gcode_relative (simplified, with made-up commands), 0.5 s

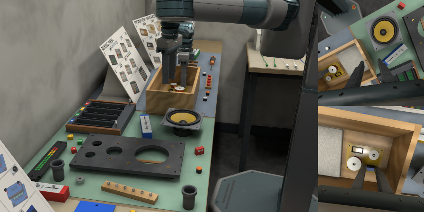R 471 -26 826, 0 0 -100, 19 -98 0, 32. L 447 271 959, 0 0 -100, 14 99 0, 46. Base. Camera 29 1524 1451, 31 -85 -42, -94 -35 1

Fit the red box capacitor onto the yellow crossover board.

T1 G91 G1 X0.0 Y0.5 Z1.8
T2 G91 G1 X-81.1 Y96.9 Z-28.2 A0.0 B0.1 C-14.6 S46.0
